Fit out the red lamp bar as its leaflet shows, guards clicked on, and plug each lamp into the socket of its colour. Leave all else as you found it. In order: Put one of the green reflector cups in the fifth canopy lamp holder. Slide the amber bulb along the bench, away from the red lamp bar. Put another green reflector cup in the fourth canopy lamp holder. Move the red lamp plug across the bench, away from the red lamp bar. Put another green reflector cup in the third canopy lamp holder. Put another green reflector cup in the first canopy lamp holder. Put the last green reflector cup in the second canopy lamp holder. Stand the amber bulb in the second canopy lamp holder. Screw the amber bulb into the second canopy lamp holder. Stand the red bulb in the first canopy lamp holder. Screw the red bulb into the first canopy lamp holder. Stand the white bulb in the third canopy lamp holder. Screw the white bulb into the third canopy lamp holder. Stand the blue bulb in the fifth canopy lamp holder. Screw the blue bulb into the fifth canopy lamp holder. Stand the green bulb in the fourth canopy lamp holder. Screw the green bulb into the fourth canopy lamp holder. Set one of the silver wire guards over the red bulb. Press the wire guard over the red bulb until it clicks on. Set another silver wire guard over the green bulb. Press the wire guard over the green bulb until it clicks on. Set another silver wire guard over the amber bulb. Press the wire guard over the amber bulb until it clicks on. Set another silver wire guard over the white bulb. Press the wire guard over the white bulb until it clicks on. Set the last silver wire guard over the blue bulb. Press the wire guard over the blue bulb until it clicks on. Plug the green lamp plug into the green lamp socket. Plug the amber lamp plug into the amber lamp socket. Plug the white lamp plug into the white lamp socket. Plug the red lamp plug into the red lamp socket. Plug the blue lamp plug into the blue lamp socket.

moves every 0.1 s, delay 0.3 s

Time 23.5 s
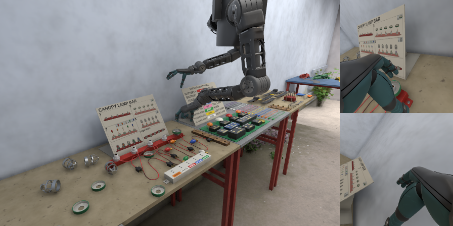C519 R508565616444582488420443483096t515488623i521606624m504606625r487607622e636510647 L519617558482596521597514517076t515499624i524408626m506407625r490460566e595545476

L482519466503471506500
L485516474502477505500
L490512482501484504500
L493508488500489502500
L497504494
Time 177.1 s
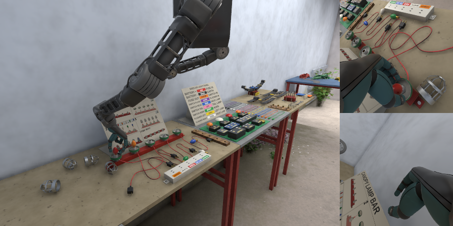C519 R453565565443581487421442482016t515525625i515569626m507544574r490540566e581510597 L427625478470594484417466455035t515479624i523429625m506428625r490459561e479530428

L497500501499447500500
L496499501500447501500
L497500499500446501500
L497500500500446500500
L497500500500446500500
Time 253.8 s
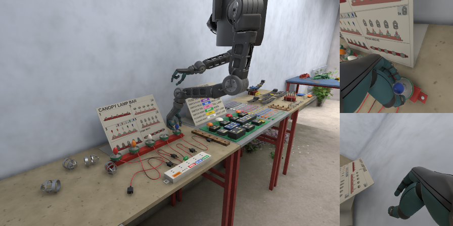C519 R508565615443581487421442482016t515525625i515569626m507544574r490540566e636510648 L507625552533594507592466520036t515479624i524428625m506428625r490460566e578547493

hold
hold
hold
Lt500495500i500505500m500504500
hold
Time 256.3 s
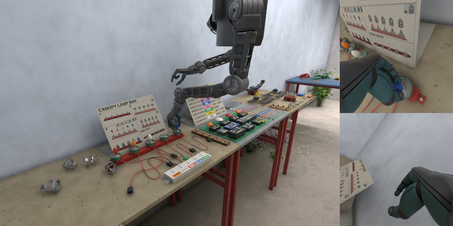C519 R508565615443581487421442482016t515525625i515569626m507544574r490540566e636510648 L507625552533594507591466523018t516471624i524438625m506437625r490459558e579547494

L501499503500555499500
L502500503500556499500r500499499
L503500502501557499500
L503500502501556499500
L504500501501556499500
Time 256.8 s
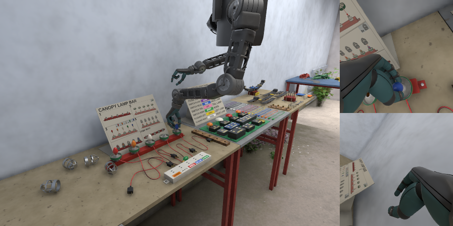C519 R508565615443581487421442482016t515525625i515569626m507544574r490540566e636510648 L507625553528594479577466447018t516471624i524438625m506437625r490458556e568545482

L504500501500556499500
L504500500500556499500
L504500499500556499500
L504500498501556499500
L504500498500556499500
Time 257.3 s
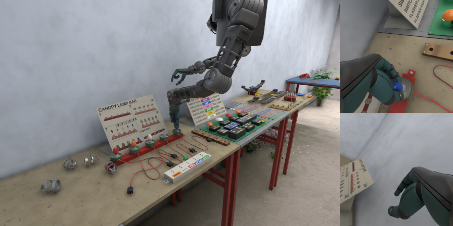C519 R507565615443581487421442482016t515525625i515569626m507544574r490540566e636510647 L507625553499594465500465406018t515470624i524438625m506437625r490457555e552540477

L504500497500556499500t500485496i499508498m500507498
L503500497500556499500t500488497i499506498m500505498
L503500496500556499500t500487496i499507498
L502500496500556500500t500486496i499506498
L501500496500556500500m500505498e484488510
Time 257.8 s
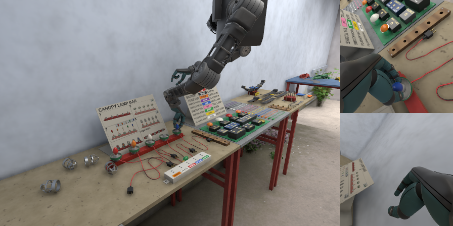C519 R507565615443581487421442482016t515525625i515569626m507544574r490540566e636510647 L507625553471594480422465447019t514471624i524438625m506437625r490457555e540534481

L501499496500556499500t501483495i499507498m500506497e484488509
L500499496500555499500t501481495m500507497e486489507
L500500496500552499500t501480494i499508498e488490505
L501500496500544499500
L501500497500533500500
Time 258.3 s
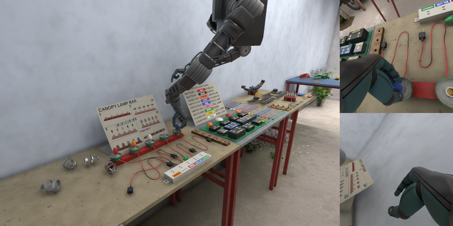C519 R507565615443581487421442482016t515525625i515569626m507544574r490540566e636510647 L507625552468594512413465534019t514471624i524438625m506437624r490457555e532529486

L502500497500520500500
L502500498
hold
hold
L503499498500498500500t500490498i499504499m500503499
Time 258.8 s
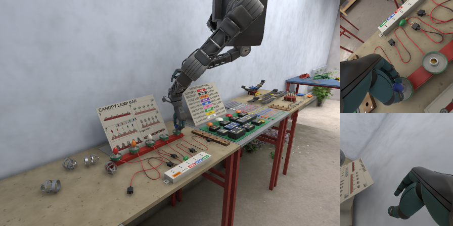C519 R507565615443581487421442482016t515525625i515569626m507544574r490540566e636510648 L507625552480594528447466577018t514472624i524439625m506437624r490457555e528525488

L503499498500493500500t500499500i500501500m500501500
L503500499500481500500t500502500i500498500m500498500
L503500501500468500500t500503500i500495500m500495500
L503500502500455500500t501505499i500489500m500491500r500501503
L501500503499447501500t502505499i500491500m500493500r500501505
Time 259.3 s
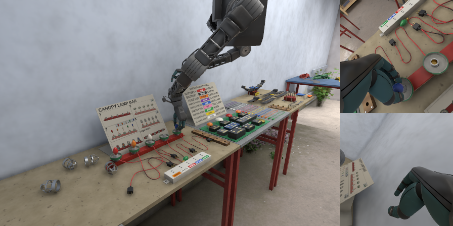C519 R507565615443581487421442482016t515525625i515569626m507544574r490540566e636510648 L507625552479594527443466574021t514474625i524439625m506437625r490457555e528525488

L501500503499442501500r500501505
L500500505500441501500t501500500m500499501r500501506
L500499504500442501500m500499501r500501505
L499499504500442501500r500501505
L498499504500442500500e515508486
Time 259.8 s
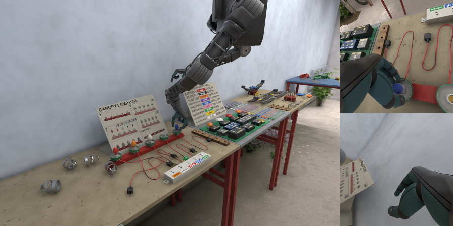C519 R508565615443581487421442482016t515525625i515569626m507544574r490540566e636510648 L508625552466594501406466507037t515480624i524428625m506429625r490458560e533530486

L497500503500442500500e516508486
L497500503500442501500
L498500502500442501500
L497500502500442501500
L496500501500442500500
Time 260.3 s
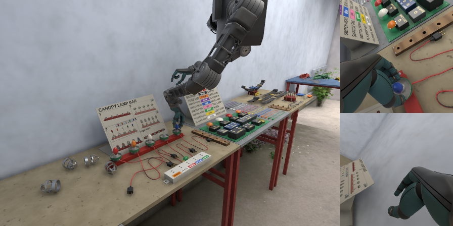C519 R507565615443581487421442482016t515525625i515569626m507544574r490540566e636510648 L507625553480594472444465425036t515479624i524428625m506428626r490460566e541535480

L497500500500441500500
L497500499500441501500
L497499499500442501500
L497499500500442501500
L497500498500442500500
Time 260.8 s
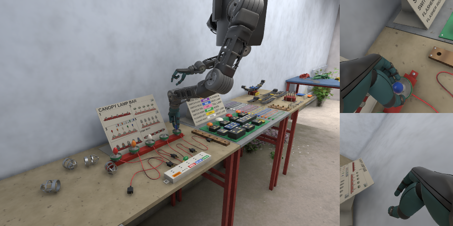C519 R508565615443581487421442482016t515525625i515569626m507544574r490540566e636510648 L507625553513594468535465413036t515479624i524428625m506428626r490460566e554541477

L498500498499442500500
L499500497499444500500
L500499498499447501500e524503527
L501500498499459501500
L500500499499473501500
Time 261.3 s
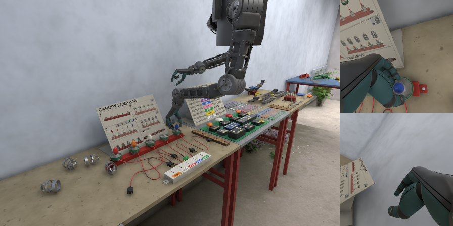C519 R508565615443581487421442482016t515525625i515569626m507544574r490540566e636510648 L506625552534594493592465482036t515479624i524428625m506428626r490460566e571546484

L500500500500487500500
L500500500500495500500
hold
hold
hold
